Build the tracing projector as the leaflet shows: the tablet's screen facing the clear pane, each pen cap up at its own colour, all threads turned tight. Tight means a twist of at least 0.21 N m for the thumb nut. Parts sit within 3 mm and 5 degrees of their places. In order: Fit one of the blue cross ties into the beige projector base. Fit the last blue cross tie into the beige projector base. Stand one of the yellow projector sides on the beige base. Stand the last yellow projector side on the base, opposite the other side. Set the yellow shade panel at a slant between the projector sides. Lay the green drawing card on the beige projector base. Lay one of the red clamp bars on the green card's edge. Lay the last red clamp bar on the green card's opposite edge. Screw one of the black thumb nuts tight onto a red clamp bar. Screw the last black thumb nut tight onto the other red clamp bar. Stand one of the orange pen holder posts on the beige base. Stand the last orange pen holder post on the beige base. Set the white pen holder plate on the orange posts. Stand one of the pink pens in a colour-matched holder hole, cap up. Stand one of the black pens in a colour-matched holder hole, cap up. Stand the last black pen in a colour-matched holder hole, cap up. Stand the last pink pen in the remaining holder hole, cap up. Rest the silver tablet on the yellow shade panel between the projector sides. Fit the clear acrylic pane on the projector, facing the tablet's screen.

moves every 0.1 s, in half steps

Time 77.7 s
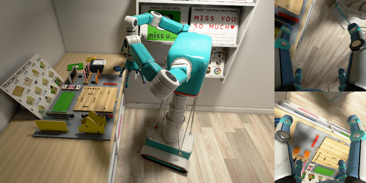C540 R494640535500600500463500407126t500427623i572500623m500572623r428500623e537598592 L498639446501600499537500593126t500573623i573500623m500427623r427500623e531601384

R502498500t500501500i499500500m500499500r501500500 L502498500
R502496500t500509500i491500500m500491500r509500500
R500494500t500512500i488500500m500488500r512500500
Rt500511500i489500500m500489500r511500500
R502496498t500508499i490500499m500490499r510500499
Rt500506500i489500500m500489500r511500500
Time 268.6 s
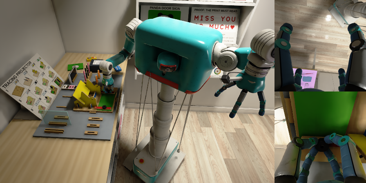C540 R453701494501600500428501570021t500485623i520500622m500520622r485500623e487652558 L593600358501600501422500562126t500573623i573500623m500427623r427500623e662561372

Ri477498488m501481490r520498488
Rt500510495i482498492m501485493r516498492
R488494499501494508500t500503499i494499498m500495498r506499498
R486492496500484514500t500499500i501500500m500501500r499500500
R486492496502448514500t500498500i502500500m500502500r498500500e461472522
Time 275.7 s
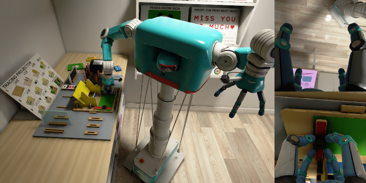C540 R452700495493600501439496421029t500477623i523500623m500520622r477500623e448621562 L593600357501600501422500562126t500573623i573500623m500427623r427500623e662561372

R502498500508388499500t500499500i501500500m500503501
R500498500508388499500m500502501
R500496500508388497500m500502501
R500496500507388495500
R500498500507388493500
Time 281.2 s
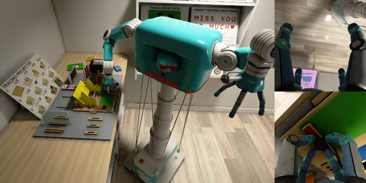C540 R452700495493600500402493479032t500477623i523500623m500523623r477500622e452624564 L593600357501600501422500562126t500573623i573500623m500427623r427500623e662561372

R500498500506390499500i501500500
R500498500506390499500
R502496500508390499500m500501500
R502498500508390499500
R500498500508390499500
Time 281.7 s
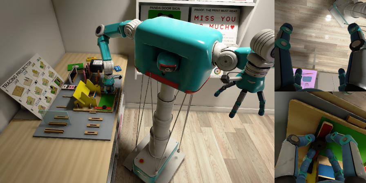C540 R453700495493600500467498406034t500477623i523500623m500524623r476500623e441614558 L593600357501600501422500562126t500573623i573500623m500427623r427500623e662561372

R500498500508388499500
R500498500506390499500
R500498500506388501500
R500498500508388501500
R500496500508390501500
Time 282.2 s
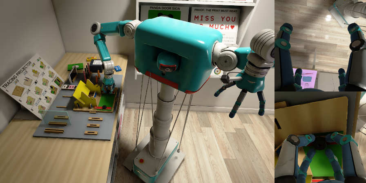C540 R452700495493600500564504424034t500477623i524500623m500524623r476500623e435609552 L593600358501600501422500562126t500573623i573500623m500427623r427500623e662561372

R502498500508390499500
R502498500508390499500
R500498500508388499500
R500498500506390497500
R500498500505390495500
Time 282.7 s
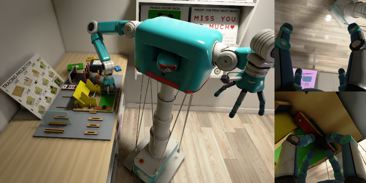C540 R453700494494600500599506515034t500477623i524500623m500524623r476500623e431604548 L593600357501600501422500562126t500573623i573500623m500427623r427500623e662561372

R500498502503388492500
R498498502503396490500
R498498502501434494500
R500496500500476498500
hold
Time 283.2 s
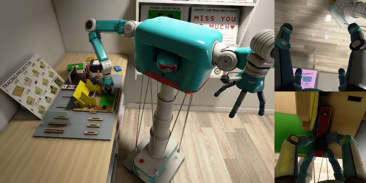C540 R452700495500600500565500576034t500477623i524500623m500524623r476500623e429600545 L593600357501600501422500562126t500573623i573500623m500427623r427500623e662561372

hold
R500500502500510498500t500505500i497500500m500497500r504500500
R498502502500526498500i496500500m500496500r505500500
R498502502500560500500t500506500r505500500
R500500502502592500500t500506500i496500500m500496500r506500500
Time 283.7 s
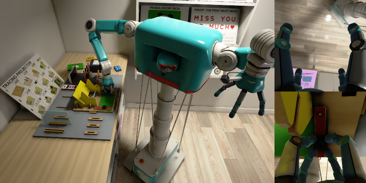C540 R452701495501600500580500560026t500481623i521500623m500521623r480500623e429601546 L593600357501600501422500562126t500573623i573500623m500427623r427500623e662561372

R500498502502608500500t500501500i496500500m500496500r506500500
R502498502500612500500i501500500m500498500r501500499
R502498502500612500500t500508496i491500496m500492496r509500495
R500498502502610500500t500514493i484500492m500485493r517500491
R500498502502612500500t500516492i482500491m500485492r518500490
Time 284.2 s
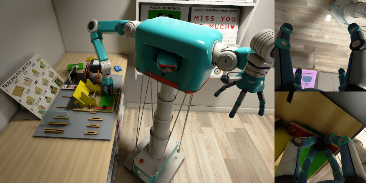C540 R452701495501600500593499464022t500482623i519500623m500519622r483500623e432604549 L593600357501600501422500562126t500573623i573500623m500427623r427500623e662561372

R502496500500612500500t500513494i485500493m500486493r516500492
R502496500500612500500t500513494i484500493m500485493r517500492
R502496500502612500500t500515492i482500491m500483491r519500490
R502496500502612500500t500516492i480500490m500481490r521500489
R502496500500606500500t500517491i479500489m500480489r522500488
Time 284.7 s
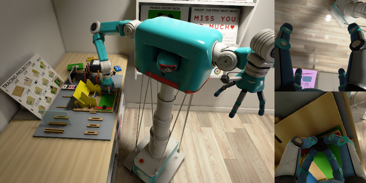C540 R452701495501600500518500402021t500483623i518500622m500518622r483500623e436608553 L593600357501600501422500562126t500573623i573500623m500427623r427500623e662561372

R500498500500490500500
Rt500516491i479499488
hold
hold
hold
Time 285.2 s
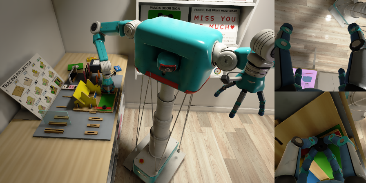C540 R452701495501600500521500402021t500484623i518500623m500519622r484500623e435608553 L593600357501600501422500562126t500573623i573500623m500427623r427500623e662561372

R500496500500542500500
R500496500500578500500
R500496500500560500500
hold
hold
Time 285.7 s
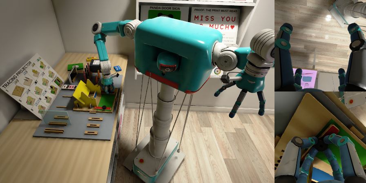C540 R452701495501600500484500401021t500484623i519500623m500519622r484500623e437609555 L593600358501600501422500562126t500573623i573500623m500427623r427500623e662561372

hold
Rt500515492m500478488
hold
hold
R500494500
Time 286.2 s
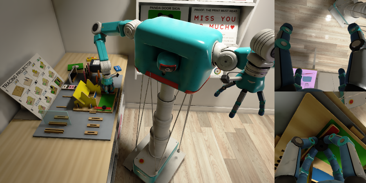C540 R452701495501600500485500401021t500484623i519500623m500519622r484500623e437609555 L593600358501600501422500562126t500573623i573500623m500427623r427500623e662561372

hold
hold
hold
Rt500510495i485500493m500485493r514500493
R500492502t500502499i496500499m500496499r504500499
Rt500499500i501500500m500501500r499500500
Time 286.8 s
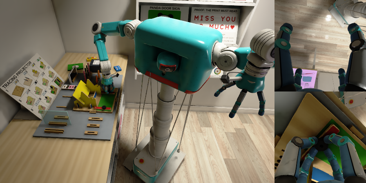C540 R452701495501600500485500401023t500484623i519500623m500520623r483500623e437609555 L593600357501600501422500562126t500573623i573500623m500427623r427500623e662561372

R500494500t500497500i502500500m500502500r498500500
Rt500496500i503500499m500502499r496500500
Rt500494499i504500499m500504499r494500499
Rt500495500r495500500
Ri501500500m500501500
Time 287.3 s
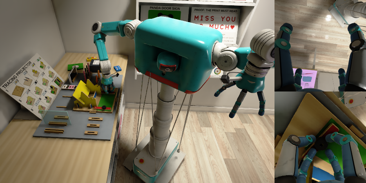C540 R452700495501600500484500401033t500478623i524500623m500524622r478500623e437609555 L593600357501600501422500562126t500573623i573500623m500427623r427500623e662561372

R500494502t500500501i499500501m500498501r499500501
R500470502t500504499i495500499m500495499r506500498
R497442506t500501500i499500500m500498500r501500500
R488432519
R478436534502504500500m500501501
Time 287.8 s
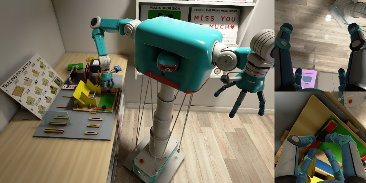C540 R451691497501600500484500401030t500478623i522500623m500522622r479500623e435598556 L593600357501600501422500562126t500573623i573500623m500427623r427500623e662561372

R465448554502518500500
R453462573500534500500
R441478588500550500500r499500500
R432490595500560502500
R428502596500562502500
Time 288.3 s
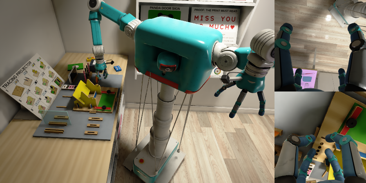C540 R437682516500600500450500413031t500478623i523500623m500523623r478500623e437566552 L593600357501600501422500562126t500573623i573500623m500427623r427500623e662561372

R431510588500556502500
R438510567500540502500
R453504541500520500500
R473500521
hold
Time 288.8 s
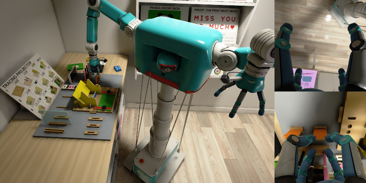C540 R423684531500600500426500433031t500478623i523500623m500523623r477500623e438563551 L593600358501600501422500562126t500573623i573500623m500427623r427500623e662561372

hold
hold
hold
hold
R502500500
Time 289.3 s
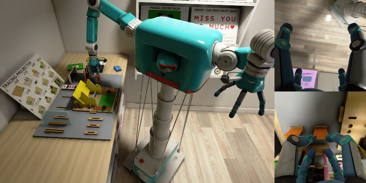C540 R423684531500600500426500432031t500478623i523500623m500523623r477500623e438563551 L593600357501600501422500562126t500573623i573500623m500427623r427500623e662561372

hold
R502500500
hold
hold
R498506502t500504500i497500500m500495500r504500500
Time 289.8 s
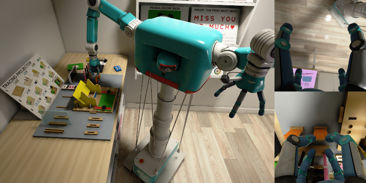C540 R423685531500600500426500432031t500478623i523500623m500523623r477500623e438563551 L593600357501600501422500562126t500573623i573500623m500427623r427500623e662561372

R496518502498500502500i496500500
R496528502t500505500i496500500m500495500r505500500
R498534502t500505500i496500500m500494500r505500500
R500534500t500504500i496500500m500494500r505500500
R500530500t500505500i496500500m500494500r505500500
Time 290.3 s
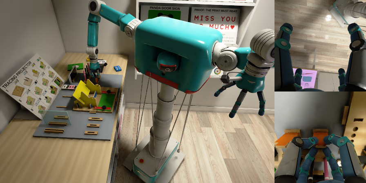C540 R422693532499600499426499432016t500485623i517500623m500515624r484500623e437572555 L593600358501600501422500562126t500573623i573500623m500427623r427500623e662561372

R500522500t500505500i495500500m500494499r505500500
R500514500t500505500i495500500m500494499r505500500
R500506500t500505500i495500500m500494500r505500500
Rt500499500i495500500m500500499r501500500
Rt500502499i498500499m500497499r503500499
Rt500510494i487500493m500486491r514500492
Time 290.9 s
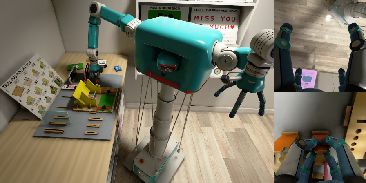C540 R422696531499600499426499432010t500488624i512500624m500511624r488500624e437576557 L593600357501600501422500562126t500573623i573500623m500427623r427500623e662561372

Rt500518489i477500484m500475483r525500483
Rt500522485i471500478m500469476r530500477
Ri473500479m500471477
hold
R502494500
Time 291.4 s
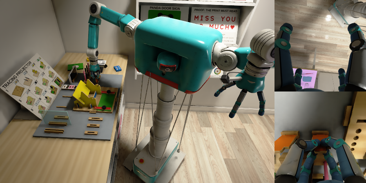C540 R422696531499600499426499432004t500491622i510500622m500509622r490500622e437577557 L593600357501600501422500562126t500573623i573500623m500427623r427500623e662561372

R502474500
R499454494
R493460471
R481478443
R451494422502502498500
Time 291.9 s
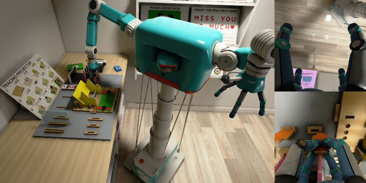C540 R420689525499600499426499432004t500491622i510500622m500509622r490500622e437571554 L593600357501600501422500562126t500573623i573500623m500427623r427500623e662561372

R426502415502504498500
R422504428
R434504450
R463502475
R489500493
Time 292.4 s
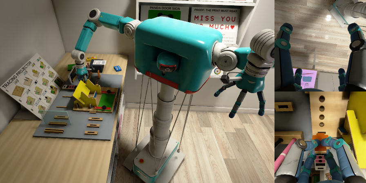C540 R404690509501600500425500434004t500491622i510500622m500509622r490500622e434588554 L593600357501600501422500562126t500573623i573500623m500427623r427500623e662561372

R500498500502500502500
hold
hold
hold
R500502500496502502500
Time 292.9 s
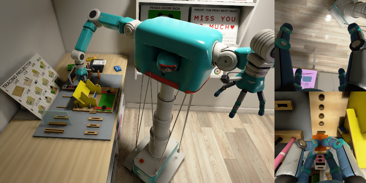C540 R404690509500600501425500434004t500491622i510500622m500509622r490500622e434589554 L593600357501600501422500562126t500573623i573500623m500427623r427500623e662561372

R502506498494502503500
R502508498
R502510500
R500508500
R500508500
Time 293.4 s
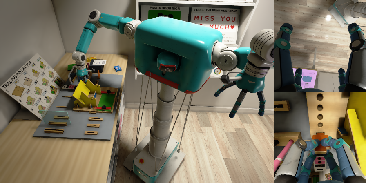C540 R404693509498600498425497434004t500491622i510500622m500509622r490500622e434590555 L593600357501600501422500562126t500573623i573500623m500427623r427500623e662561372

R500508500
R500508502
R500508502500500502500
R500508500
hold
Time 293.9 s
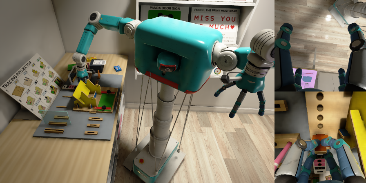C540 R404696509498600498425497434004t500491622i510500622m500509622r490500622e434593555 L593600357501600501422500562126t500573623i573500623m500427623r427500623e662561372

R500502500
hold
hold
R500500502t500512492i483500489m500481488r518500488
R500498502t500502499i497500499m500496499r503500499
Rt500499500i501500500m500501500r499500500
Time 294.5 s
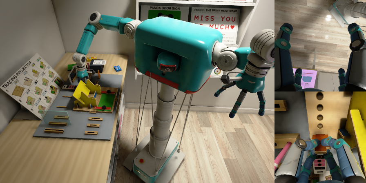C540 R404696509497600498425497434006t500490623i511500622m500510623r489500623e434593555 L593600357501600501422500562126t500573623i573500623m500427623r427500623e662561372

Rt500498500i503500500m500502500r498500500
Rt500497499i503500499m500503499r497500499
Rt500494500i506500500m500507500r494500500
Rt500488500i512500501m500512500r488500500
hold
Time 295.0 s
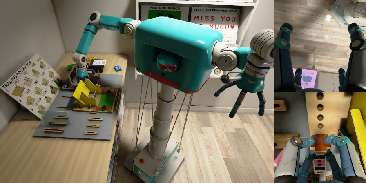C540 R404696509497600498425497434024t500480623i520500623m500519623r481500623e434593555 L593600357501600501422500562126t500573623i573500623m500427623r427500623e662561372

R502490500t500494500i506500500m500507500r494500500
R502464500i501500500m500502500
R503440506
R509426523
R519426545500498498500
